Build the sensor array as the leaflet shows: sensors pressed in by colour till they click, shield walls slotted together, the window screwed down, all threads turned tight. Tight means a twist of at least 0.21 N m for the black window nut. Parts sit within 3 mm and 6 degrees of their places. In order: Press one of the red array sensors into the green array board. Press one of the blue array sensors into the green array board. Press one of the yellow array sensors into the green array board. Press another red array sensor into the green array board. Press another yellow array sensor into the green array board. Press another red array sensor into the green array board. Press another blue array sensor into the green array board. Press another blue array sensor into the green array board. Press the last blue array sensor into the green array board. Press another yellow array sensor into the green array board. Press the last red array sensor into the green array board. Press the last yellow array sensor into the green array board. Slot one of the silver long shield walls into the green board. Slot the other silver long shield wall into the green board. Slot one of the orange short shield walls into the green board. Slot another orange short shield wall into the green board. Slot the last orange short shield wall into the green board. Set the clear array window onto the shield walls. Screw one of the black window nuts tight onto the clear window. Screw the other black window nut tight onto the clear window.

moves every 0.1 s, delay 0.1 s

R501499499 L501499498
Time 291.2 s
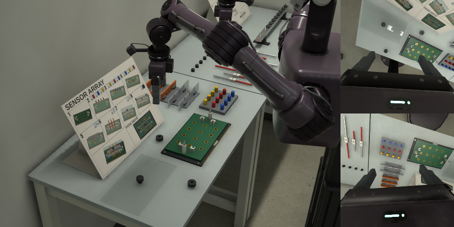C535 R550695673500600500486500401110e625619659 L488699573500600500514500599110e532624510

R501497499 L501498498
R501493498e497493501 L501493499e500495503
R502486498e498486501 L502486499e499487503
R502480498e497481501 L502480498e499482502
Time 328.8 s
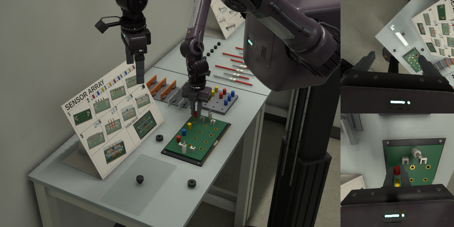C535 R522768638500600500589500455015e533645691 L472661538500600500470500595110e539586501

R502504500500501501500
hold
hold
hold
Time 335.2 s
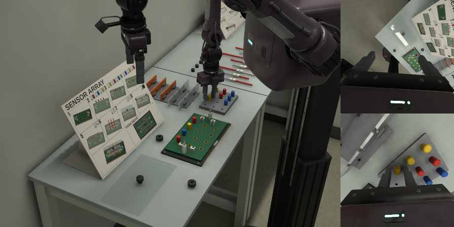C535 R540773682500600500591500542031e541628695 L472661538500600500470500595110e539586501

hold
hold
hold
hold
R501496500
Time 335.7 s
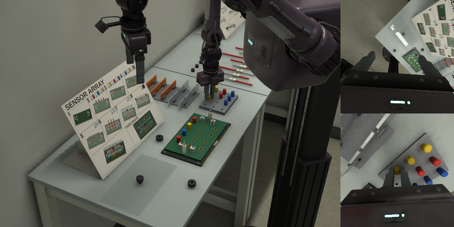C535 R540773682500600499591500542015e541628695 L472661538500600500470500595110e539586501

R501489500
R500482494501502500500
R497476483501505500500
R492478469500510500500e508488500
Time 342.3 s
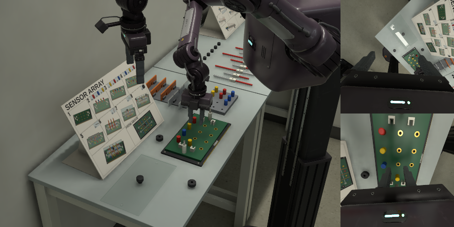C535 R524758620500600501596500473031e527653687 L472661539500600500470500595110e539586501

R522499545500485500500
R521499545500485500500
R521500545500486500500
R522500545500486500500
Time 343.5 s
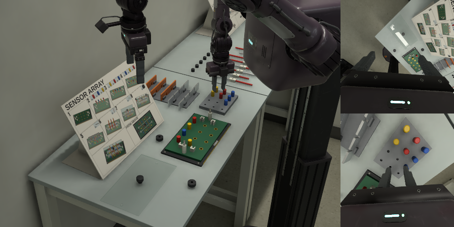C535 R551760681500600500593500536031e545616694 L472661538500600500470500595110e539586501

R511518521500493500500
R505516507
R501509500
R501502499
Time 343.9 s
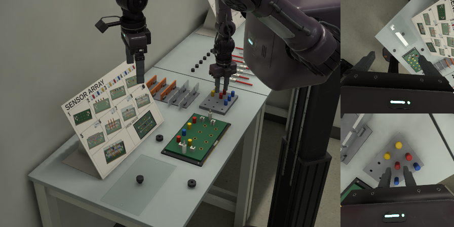C535 R553766687500600500591500542031e543622694 L472661539500600500470500595110e539586501

hold
hold
R502507500
R501514500
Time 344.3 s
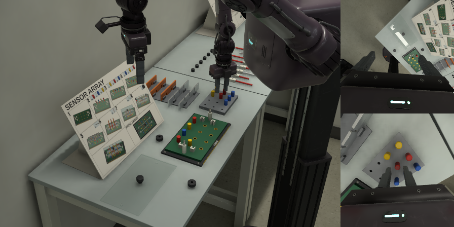C535 R553768686500600500591500542031e542624695 L472661538500600500470500595110e539586501

R501514500
R501512499
R502507499
hold
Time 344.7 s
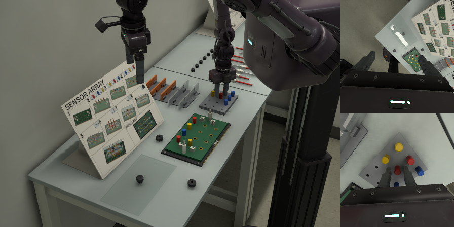C535 R553773686500600500591500542031e541629695 L472661539500600500470500595110e539586501

hold
hold
R501499500500500501470
hold
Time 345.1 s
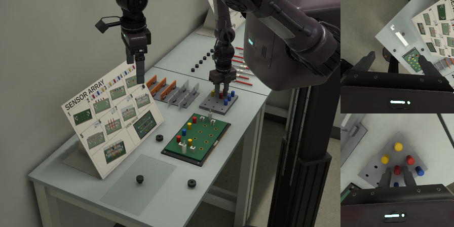C535 R554773686500600500591500542031e541629695 L472661538500600500470500595110e539586501

hold
hold
hold
hold
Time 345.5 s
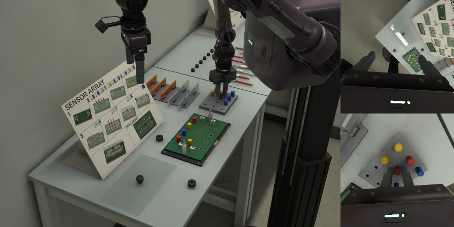C535 R554773686499600500591501542015e541629695 L472661538500600500470500595110e539586501

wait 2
R501499499
R501493499
R501485500
R501472499
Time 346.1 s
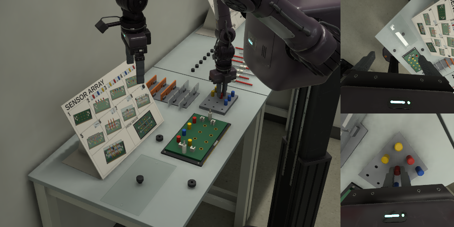C535 R553771686499600500591501542015e542626695 L472661538500600500470500595110e539586501

R500463495500501500500
R493465480500506500500
R486474464500512500500
R482486455500515500500
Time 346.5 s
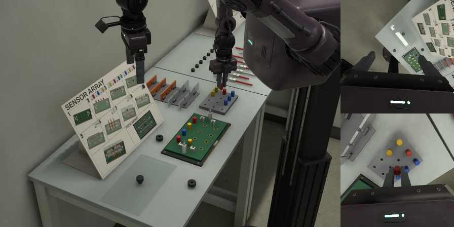C535 R551757681499600500593500536015e545612693 L472661538500600500470500595110e539586501

R480496451500517500500
R480500451500517500500
R480500450500517500500
R480500450500517500500
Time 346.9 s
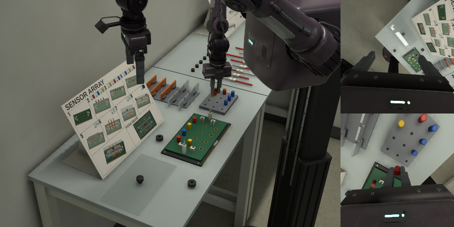C535 R542755660500600500599500511015e544618694 L472661538500600500470500595110e539586501

R480499450500517500500
R480499450500517500500
R480499449500518500500
R480500450500518500500
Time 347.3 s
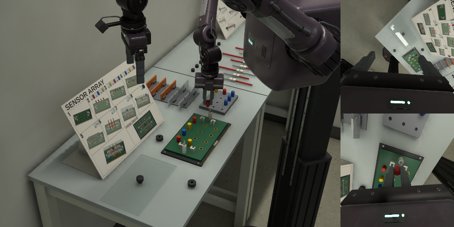C535 R533755637500600500599500485015e537636694 L472661538500600500470500595110e539586501

R480501451500517500500
R481507452500517499500e467552473
R483514457501516500500e468548468
R489525472501510500500
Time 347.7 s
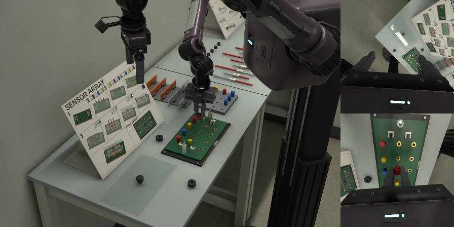C535 R523757616500600500592500460015e524658683 L472661538500600500470500595110e539586501

R497532488500504500500
R502525497
R502513500
R502505501
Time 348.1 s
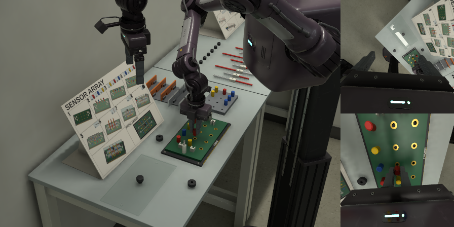C535 R521769611500600500589500455015e522665679 L472661538500600500470500595110e539586501

hold
hold
hold
R501502500
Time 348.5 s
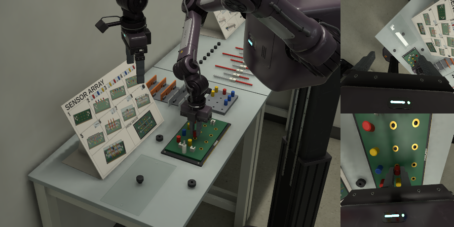C535 R521769611500600500589500455015e523665679 L472661538500600500470500595110e539586501

R501504501500501500500
R503503500
R503501499
R501501498
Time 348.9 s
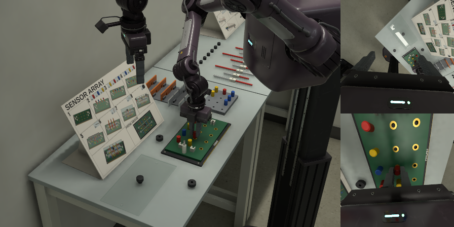C535 R522771611500600500589500454015e523665679 L472661538500600500470500595110e539586501

R499501499
R500500500
R501500501
R501501500
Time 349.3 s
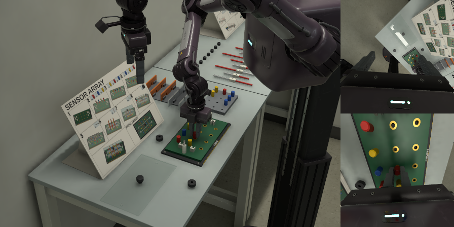C535 R521771611501600500589500454015e523665679 L472661538500600500470500595110e539586501

R501502499
R501501499
hold
hold
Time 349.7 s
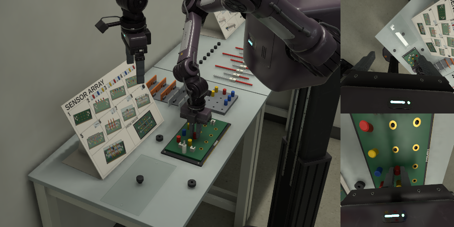C535 R521772611501600500589500454015e523666678 L472661538500600500470500595110e539586501

hold
R501502499
R501505499
R501507499
R501508499
R501508499500500500500
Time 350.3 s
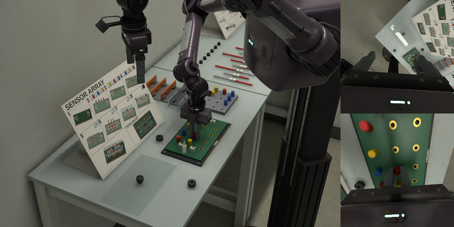C535 R522772611500600500589500454015e523666678 L473661538500600500470500595110e539586501

hold
R501504499
R501501499
R501500499
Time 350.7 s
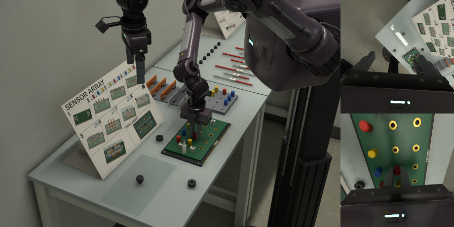C535 R522772611500600500589500454015e523666678 L472661538500600500470500595110e539586502

hold
hold
R501499499500500500516
hold
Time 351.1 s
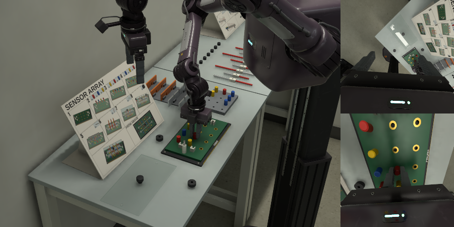C535 R522772611500600500589500454015e523666678 L472661538500600500470500595110e539586501

hold
hold
R501500500
hold
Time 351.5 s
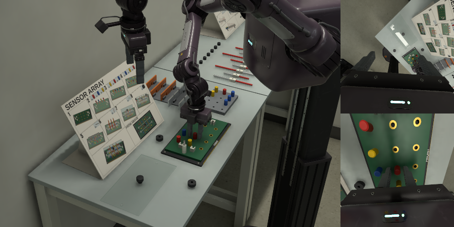C535 R521772611500600500589500454031e523666678 L472661538500600500470500595110e539586501

R502494500
R502483500
R504473505500498500500
R510468514500494500500
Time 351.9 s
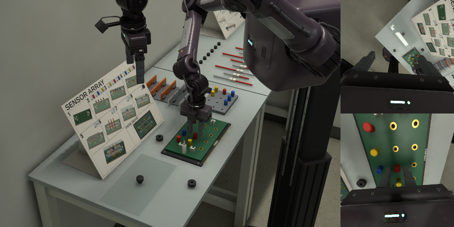C535 R522766612500600500589500455031e523662681 L472661538500600500470500595110e539586501

R517473526500489500500
R523486536500484500500
R527496542500482500500
R527499543500481501500
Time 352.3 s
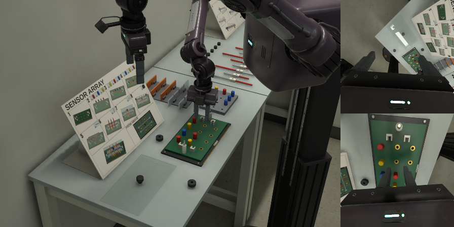C535 R531758627501600500597500475031e532646691 L472661538500600500470500595110e539586501

R527499543500481501500
R527499542500481500500
R526499542500481500500
R526499543500481500500
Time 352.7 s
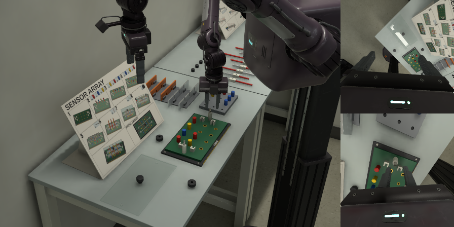C535 R542758646500600500600500504031e541628695 L472661538500600500470500595110e539586501

R527500544500481500500
R527500543500481501500e507480499
R526504540500482501500
R523511537500484500500
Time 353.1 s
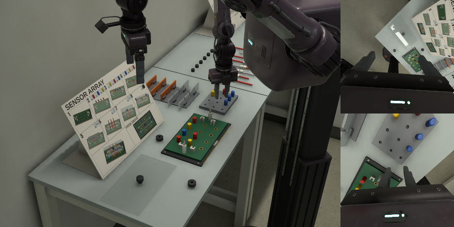C535 R553759665500600501595500532031e543619694 L472661538500600500470500595110e539586501

R518516527500488500500
R509518513500494500500
R503513503
R501505499
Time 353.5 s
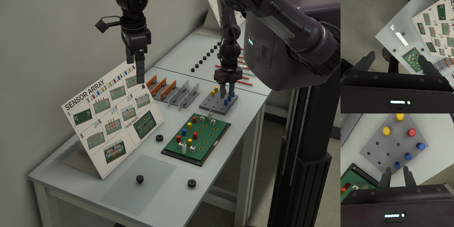C535 R558766673500600500591500542031e541625695 L472661539500600500470500595110e539586501

hold
hold
hold
R501507500
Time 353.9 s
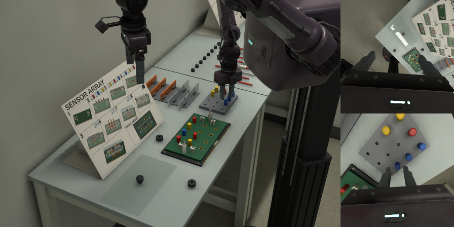C535 R558766673500600500591500542031e541626695 L472661538500600500470500595110e539586501

R501514500
R501515499
R501512499
R501507499
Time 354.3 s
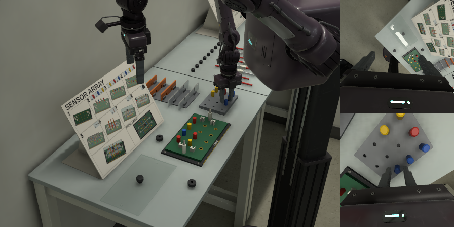C535 R557773673500600500591500542031e540632695 L472661539500600500470500595110e539586501

hold
hold
hold
R501499500500500500470
